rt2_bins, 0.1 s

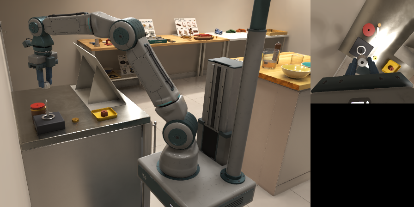R 418 -445 198, 4 -6 -100, -82 -58 0, 32. Base. Camera 613 666 552, -51 -77 -38, -84 54 3

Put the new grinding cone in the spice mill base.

0 130 128 128 128 129 130 254 128 128 128
